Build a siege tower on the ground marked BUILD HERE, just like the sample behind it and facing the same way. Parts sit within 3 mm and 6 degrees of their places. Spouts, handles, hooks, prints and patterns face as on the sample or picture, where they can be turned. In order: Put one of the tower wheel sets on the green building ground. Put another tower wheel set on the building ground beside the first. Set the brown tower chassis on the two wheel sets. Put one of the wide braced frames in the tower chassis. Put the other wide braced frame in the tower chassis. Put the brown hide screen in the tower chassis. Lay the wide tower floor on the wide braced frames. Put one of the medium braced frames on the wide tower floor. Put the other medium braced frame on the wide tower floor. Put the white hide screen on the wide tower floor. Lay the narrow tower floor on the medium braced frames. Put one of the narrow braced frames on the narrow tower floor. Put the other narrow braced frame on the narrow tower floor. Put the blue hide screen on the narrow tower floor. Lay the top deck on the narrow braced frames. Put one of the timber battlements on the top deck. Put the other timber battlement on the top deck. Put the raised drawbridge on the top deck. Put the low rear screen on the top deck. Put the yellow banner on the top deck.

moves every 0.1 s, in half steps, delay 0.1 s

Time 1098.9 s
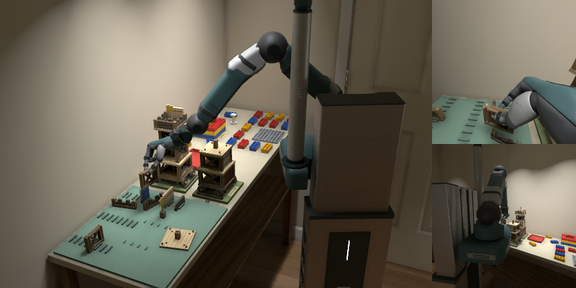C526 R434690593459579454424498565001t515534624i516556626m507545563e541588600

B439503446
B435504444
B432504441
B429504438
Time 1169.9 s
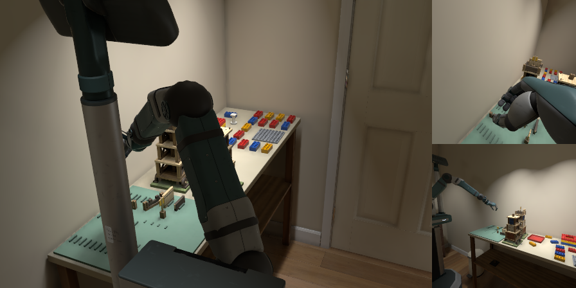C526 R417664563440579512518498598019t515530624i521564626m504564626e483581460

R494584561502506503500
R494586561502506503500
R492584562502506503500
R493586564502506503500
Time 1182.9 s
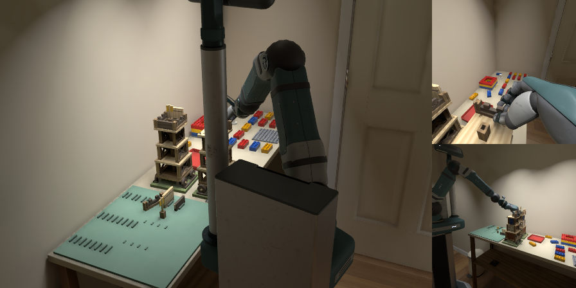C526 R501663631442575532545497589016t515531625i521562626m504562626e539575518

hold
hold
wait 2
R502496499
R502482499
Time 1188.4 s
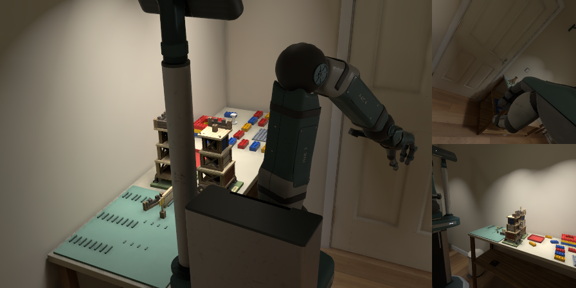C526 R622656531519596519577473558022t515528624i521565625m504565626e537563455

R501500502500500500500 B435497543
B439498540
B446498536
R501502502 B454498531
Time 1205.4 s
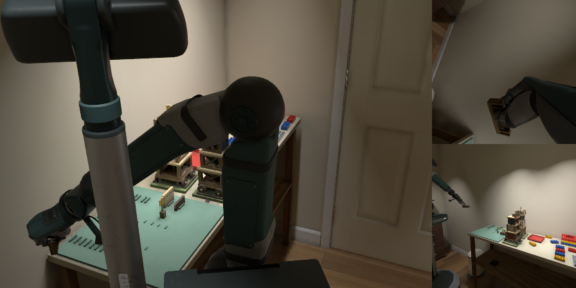C526 R406654454481580557404497472003t516537624i522555626m504555625e513563409

B500500416
B500500418
B500500420
B500500424
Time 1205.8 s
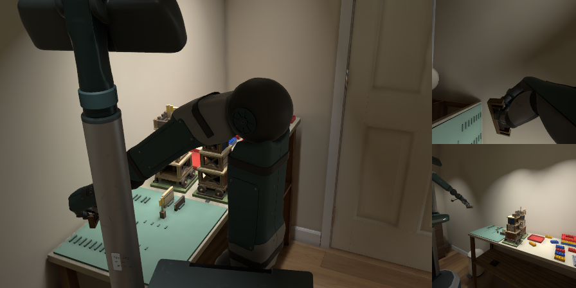C526 R424654477495580560400497496003t516537624i522555626m504555625e515563407

B500500428
B500500432
B500500436
B500500441
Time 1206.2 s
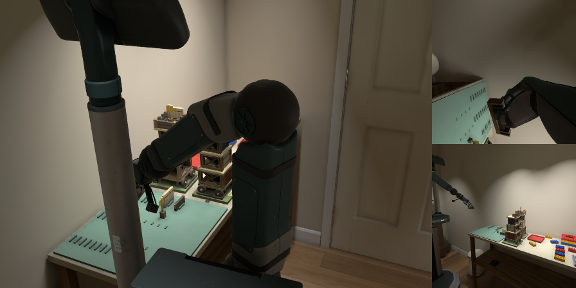C526 R443654493508580559402497518003t516537624i522555626m504555625e517563404

B500500447
B500500452
B500500458
R499498498 B500500465
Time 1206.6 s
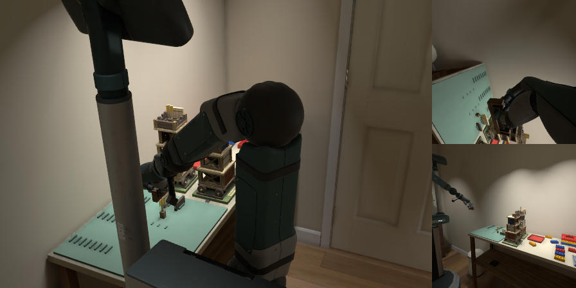C526 R459654502518580557406497533003t516537624i522555626m504555625e518563402

B500500472
B500500478
B500500485
R500500500 B500500492
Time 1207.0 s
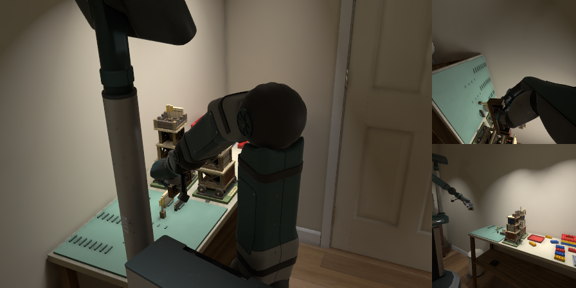C526 R468653505523580555409497542003t516537624i522555626m504555625e519563401

B501500498
B503500500
B507500502
B512500503
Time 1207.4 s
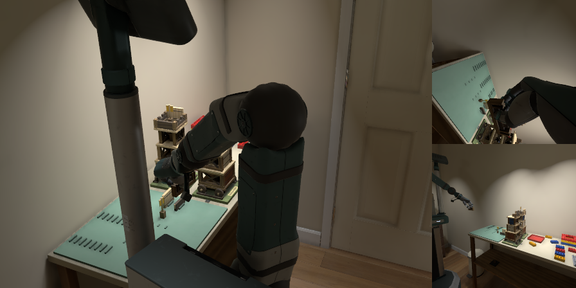C526 R470653506523580555410497543003t516537624i522555626m504555625e519563401

B516500504
B520500504
B524500505
B528500505
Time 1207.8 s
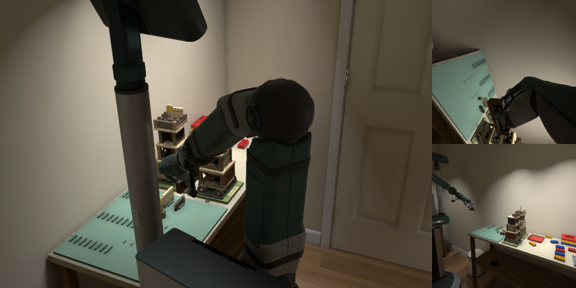C526 R473653511523580555409497542003t516537624i522555626m504555625e523563406

B531500506
B534500507
B538500508
B542500508
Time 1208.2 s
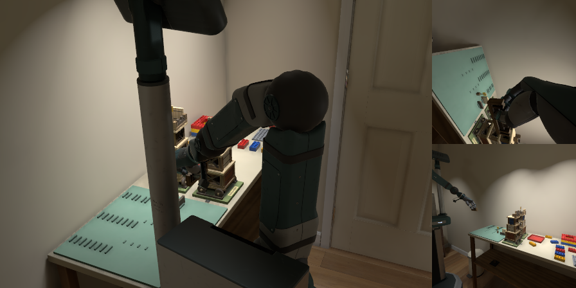C526 R479653520522580556409497541003t516537624i522555626m504555625e531563417

B546500509
B549501510
B552501511
B555501509
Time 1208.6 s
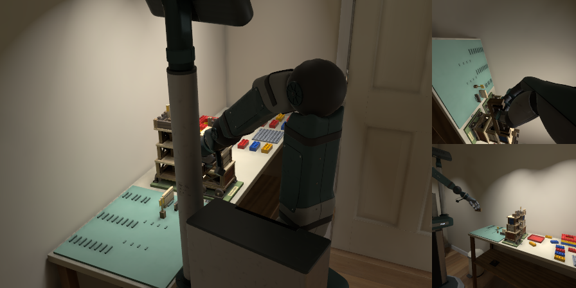C526 R488653534521580556408497538003t516537624i522555626m504555625e542563432

B557500509
B560501510
B563501512
B565501512
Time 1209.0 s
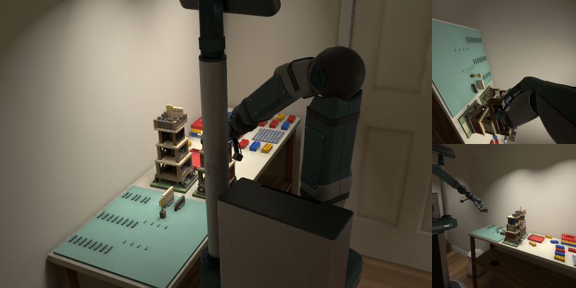C526 R498653553519580557406497535003t516537624i522555626m504555625e556563453

B567501511
B569501513
B571501513
B573501513
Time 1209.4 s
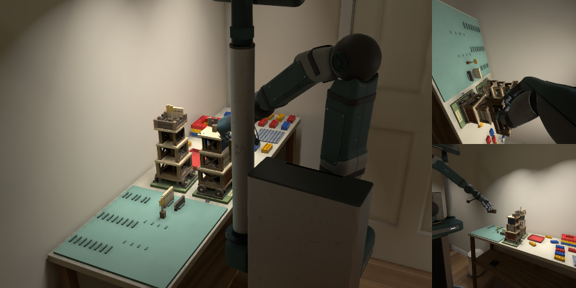C526 R510653575517580557405497532003t516537624i522555626m504555625e571563477

B574501513
B575501514
B576501514
B577501514
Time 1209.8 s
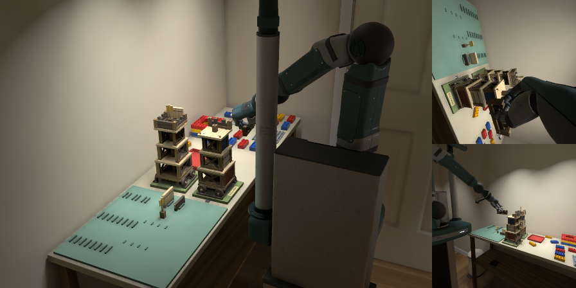C526 R521653600514580558404497528003t516537624i522555626m504555625e587563505

B578501514
B578501515
B578501514
B578501514
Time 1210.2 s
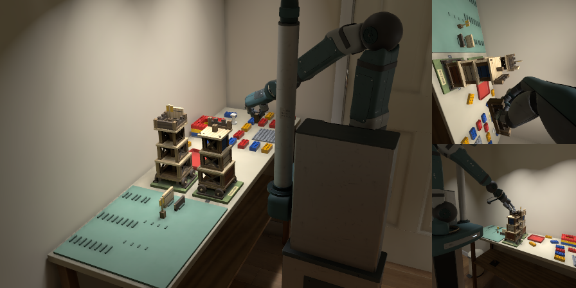C526 R533653627512580559403497524003t516537624i522555626m504555625e602563534

B578501514
B577501515
B577501515
B575501514
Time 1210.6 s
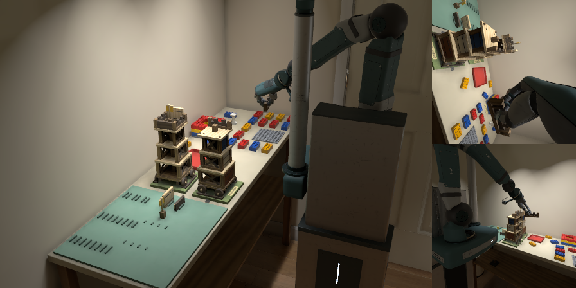C526 R543653654509580559402497519003t516537624i522555626m504555625e616563565

B574501513
B573501513
B572501513
B570501513
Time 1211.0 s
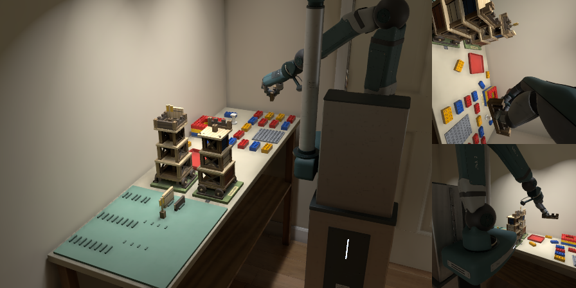C526 R551653681507580559401497515003t516537624i522555626m504555625e628563594

B568501513
B566501512
B564501511
B562501511
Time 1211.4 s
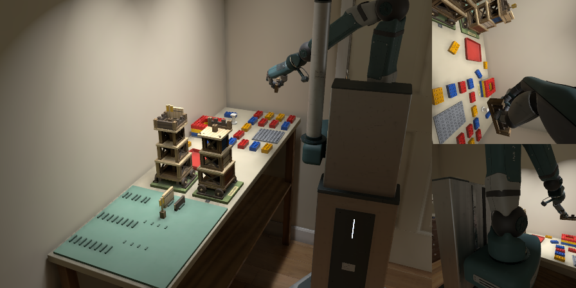C526 R558653705505580560401497512003t516537624i522555626m504555625e638563622

B559501511
B556501510
B552501509
B550501508
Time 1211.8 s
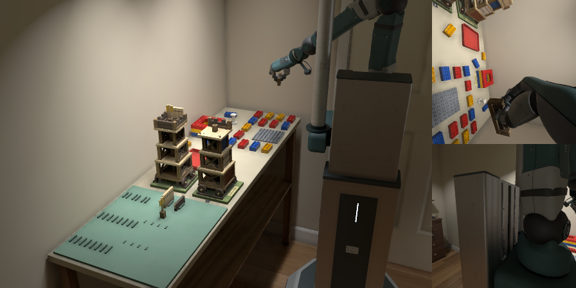C526 R563653727502580560400497508003t516537624i522555626m504555625e646563646

B547501507
B544500507
B540500506
Rt501510497m501495498 B536500507
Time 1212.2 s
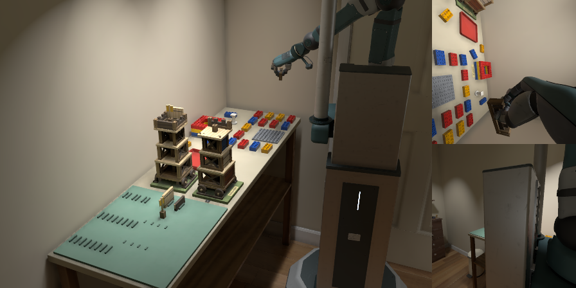C526 R567653745501580560400497506003t516537624i522555626m504555625e652563666

B532501507
B529500506
B525500504
B522500503
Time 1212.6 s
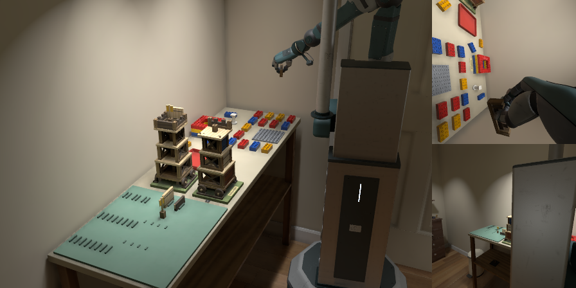C526 R569653757500580560400497504003t516536624i522555626m505554625e656563680

B518500504
B514500503
B509500503
B505500502
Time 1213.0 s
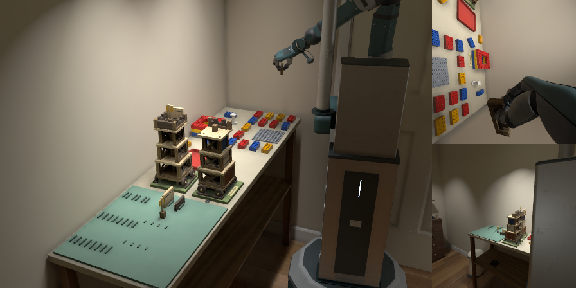C526 R571653764499580560400497503003t516536624i522555626m505554625e658563688

B502500503
B500500508
B500500517
B500500527
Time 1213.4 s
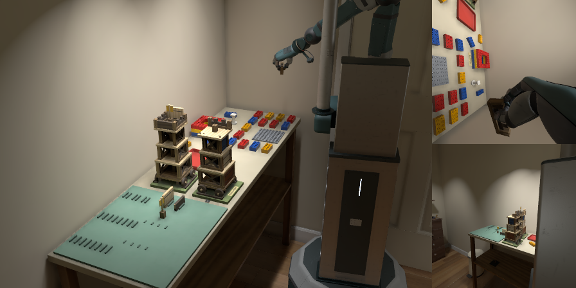C526 R570653765499580560400497502003t516536624i522555626m505554625e658563689

R499500498 B500500536
B500500545
B500500553
B500500560
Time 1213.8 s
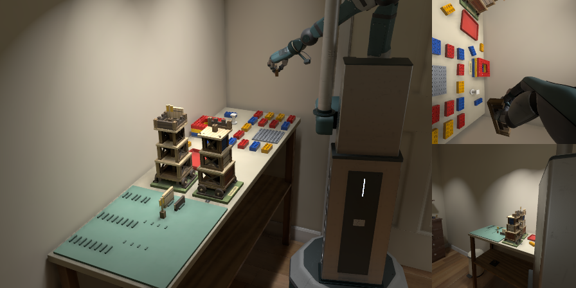C526 R562653756493580559400497492003t516536624i522555626m505554625e657563690

B500500565
R499500498 B500500571
B500500576
B500500580
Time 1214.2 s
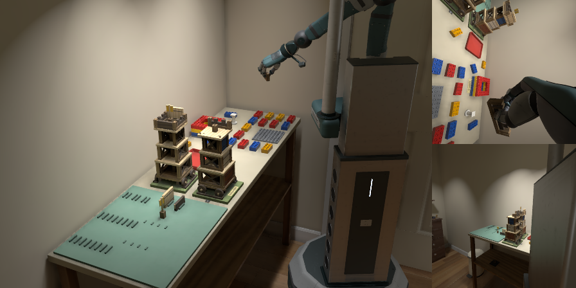C526 R549653739482580557404497473003t516536624i522555626m505554625e655563692

B500500582
B500500584
B500500584
B499501583
